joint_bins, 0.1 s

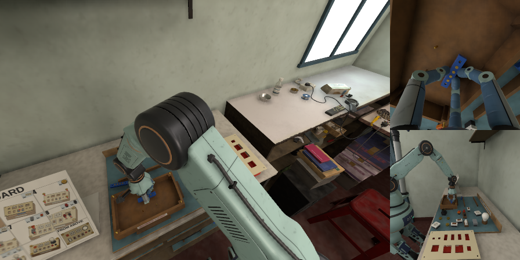R joints -33 39 99 -6 38 34, 397 279 41, -6 -1 -100, 100 6 -6, 14, tips 0 -20 147, 11 7 144, -10 8 144. Torso joints 260. Base. Camera 49 180 732, 67 -26 -70, -36 -93 0

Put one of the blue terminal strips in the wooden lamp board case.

128 129 128 128 127 128 1 128 128 128 128 128 128 128 128 128 128 128 128 128
